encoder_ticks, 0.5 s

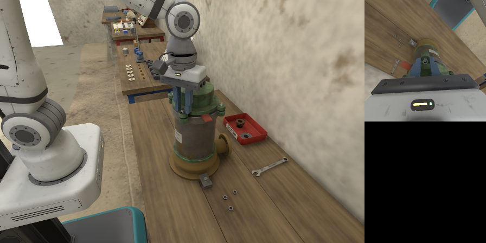R joints 9 3 118 1 58 125, 452 -57 296, 0 1 -100, -72 69 0, 22. Torso joints 434. Base. Camera 328 -515 582, 21 79 -58, 96 -26 -2
2145,2087,3394,2054,2711,3472,22,434,0,0,2048

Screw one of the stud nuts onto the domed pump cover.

2146,2087,3393,2055,2711,2696,22,434,0,0,2048
